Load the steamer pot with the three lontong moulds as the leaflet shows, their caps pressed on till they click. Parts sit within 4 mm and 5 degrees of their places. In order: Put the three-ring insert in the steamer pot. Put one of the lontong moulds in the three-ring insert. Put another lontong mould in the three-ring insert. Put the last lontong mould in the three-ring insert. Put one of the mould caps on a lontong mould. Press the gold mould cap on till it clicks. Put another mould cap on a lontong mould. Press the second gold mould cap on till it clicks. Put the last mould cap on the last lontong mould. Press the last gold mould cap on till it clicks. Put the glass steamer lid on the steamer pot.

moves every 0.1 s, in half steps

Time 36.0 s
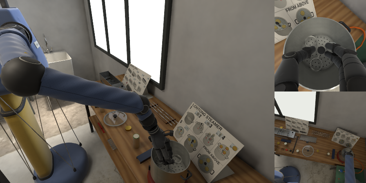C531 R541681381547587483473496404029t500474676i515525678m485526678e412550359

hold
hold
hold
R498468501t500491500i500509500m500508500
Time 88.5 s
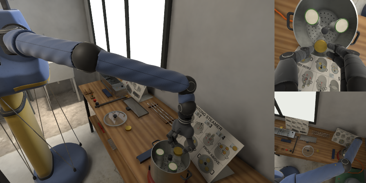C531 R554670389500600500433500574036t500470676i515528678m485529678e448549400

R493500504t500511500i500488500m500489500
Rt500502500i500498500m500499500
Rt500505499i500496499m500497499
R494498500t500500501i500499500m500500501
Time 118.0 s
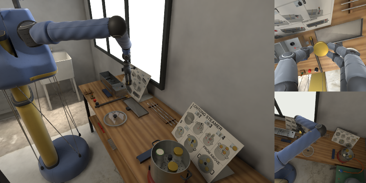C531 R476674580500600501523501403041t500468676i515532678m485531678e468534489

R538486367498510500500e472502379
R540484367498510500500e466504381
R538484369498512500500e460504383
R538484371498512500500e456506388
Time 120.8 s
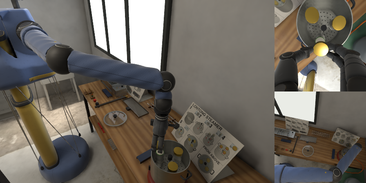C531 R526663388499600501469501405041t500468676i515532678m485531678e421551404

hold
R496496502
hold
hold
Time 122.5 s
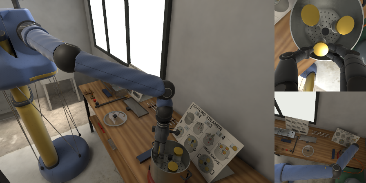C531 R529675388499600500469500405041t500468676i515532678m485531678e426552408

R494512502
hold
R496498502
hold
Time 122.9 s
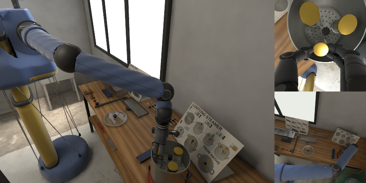C531 R529677389500600500469500405040t500468676i515532678m485531678e426552409

hold
R496494502t500509498i500492498m500492498
Rt500503499i500497499m500497499
R496492502t500499500i500501500m500501500
R496490502t500498500i500502500m500502500
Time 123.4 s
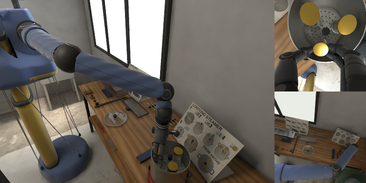C531 R529677389500600500469500405043t500466676i515533678m485532678e426552409

R494482502t500498500i500503500m500503500
R494474502i500502500m500502500
R494468500
R496468502m500501500
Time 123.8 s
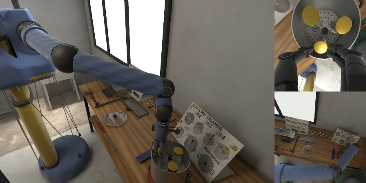C531 R529673388500600500469500405047t500465676i515535678m485534678e424552407

R496478504t500499500
hold
hold
hold
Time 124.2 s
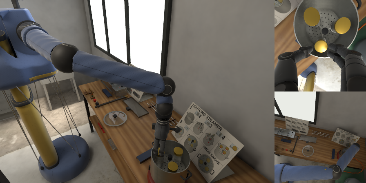C531 R529670389500600500469500405048t500464676i515535678m485534678e424551407

R494496500t500503500i500496500m500496500
R494496500t500511500i500488500m500488500
R494498500t500511500m500488500
R494498500t500511500i500488500m500488500
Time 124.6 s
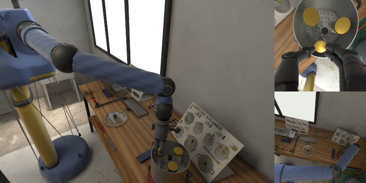C531 R528671388500600500469500405028t500474676i515525678m485524678e424551407

R494498500t500502500i500498500m500498500
Rt500505499i500496499m500496499
R496498500t500499500i500499500m500499500
Rt500503499i500497499m500497499
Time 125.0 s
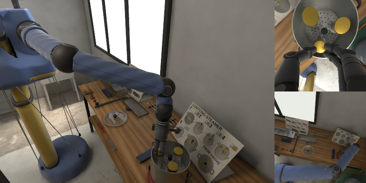C531 R528671388500600500469500405021t500477676i515521678m485520678e425551407

R494498502t500501501i500498501m500499501
Rt500501500i500499500m500499500
Rt500503499i500498499m500497499
R496498502t500501500i500499500m500499500
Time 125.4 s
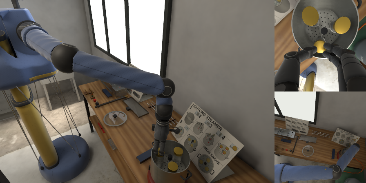C531 R528672388500600500469500405016t500480675i515519677m485518677e424551407

R496504502t500503499i500498499m500497499
R496510502t500505499i500496499m500496499
R494514502t500499500i500501500m500499500
R494514502t500498501i500502501m500502501
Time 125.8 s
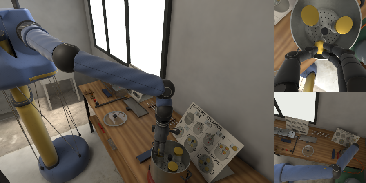C531 R528674388500600500469500405012t500482675i515517676m485516677e425552408

R494520500t500497502i500503502m500504502
R494524500t500498501i500502501m500502501
R494524500t500501500i500500501m500499500
Rt500504499i500497500m500497500
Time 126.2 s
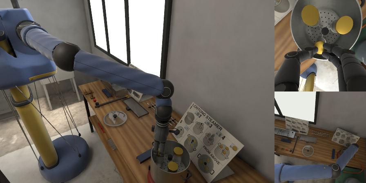C531 R529674388501600500469500405012t500482674i515517676m485516676e426552409

hold
hold
R494494500t500502500i500499501m500499501
R492466506t500494501i500507501m500507501
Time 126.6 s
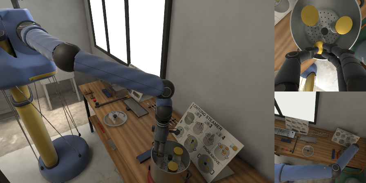C531 R529673388500600500469500405009t500484674i515516677m485515677e426552409

R477448541500500498500t500482502i500517501m500517501
R457444579498500494500t500480502i500518501m500519501
R445462600498498492500i500513501
R444488612498498494500
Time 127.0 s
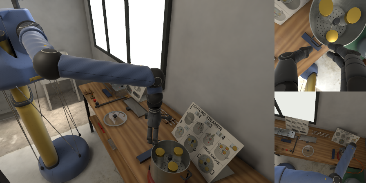C531 R520665405505600498470500405047t500464676i515534678m485534678e411554397

R444510614500498494500e469516479
R444518610500498494500
R440522606500498494500
R433524604500498494500
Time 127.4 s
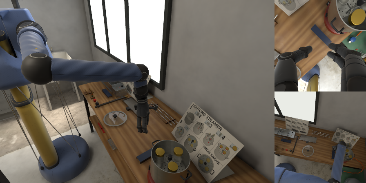C531 R508669428511599496471499404049t500463676i515535678m485535678e403556391

R431524602502498492500e476512487
R429526600502498492500e482514491
R429528600500498494500e496504498
R429530600500498494500e504500502
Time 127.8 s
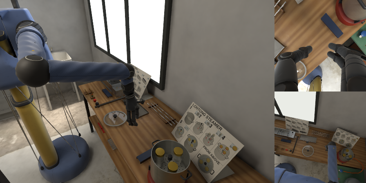C531 R493676450517598495472500404049t500463676i515535678m485535678e399558389

R431532600500498492500e510500506
R431530598500498492500e520496513
R431528598500496494500e531490517
R429530598500496494500e541488523
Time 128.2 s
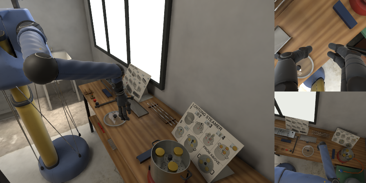C531 R479683472523597494474500403049t500463676i515535678m485535678e404557392

R429530598500498492500e551490536
R431528596500498492500
R431528596498498494500
R431528596498498494500
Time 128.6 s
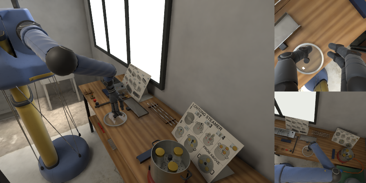C531 R464690493529595493475500403049t500463676i515535678m485535678e420554404

R437526590498498494500
R439524582500498494500e585494589
R446536574500498494500e585502599
R454554565498498496500
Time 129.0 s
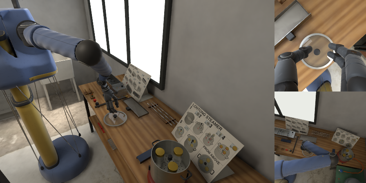C531 R452698511534594492477500403049t500463676i515535678m485535678e442553427

R467562543498500498500
R483552519e515540525
R492530502
R496510496
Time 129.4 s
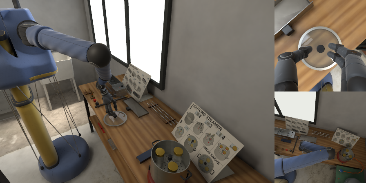C531 R449709515535593491476500403049t500463676i515535678m485535678e450560439

R498498500
hold
Rt500501500i500499500
R498502502t500505500i500495500m500495500
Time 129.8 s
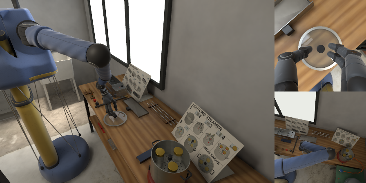C531 R449709515535593492477500403049t500464676i515535678m485535678e450560439

R498512502e492514486
R498520502t500505500i500495500e489526482
R496526500t500505500i500495500m500496500e488530486
R496526500t500505500i500495500m500496500e490526488
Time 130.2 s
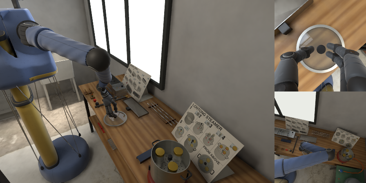C531 R449714515534593491477500403036t500470676i515528678m485529678e449565438

R498522502t500505500i500495500m500496500e492518488
R498516502t500505500i500495500m500496500e492514488
R496510502t500505500i500495500m500496500e490514486
R496506500t500505500i500495500m500501500e489512484
